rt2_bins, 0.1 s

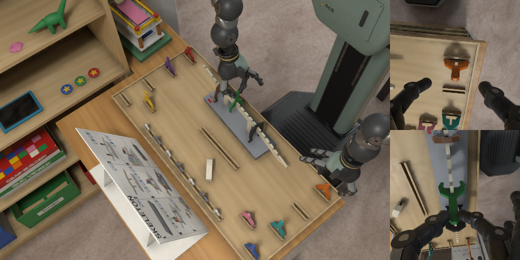R 477 -76 184, -3 25 -97, -100 4 4, 8, tips 0 -15 144, 23 82 144, 0 11 146, -23 78 145. L 441 314 123, 9 -4 -100, 0 100 -4, 66, tips 0 43 145, 23 -102 130, 0 -41 147, -23 -102 129. Base. Camera 971 438 1258, -25 -40 -88, -79 61 -5

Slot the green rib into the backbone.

0 128 128 126 128 128 128 255 128 128 128 128 128 128 128 128 128 128 128 128 128 128 128 128 128 128 120 128 128 128 128 128 128 128 128 128 128 128 128 128 128 128
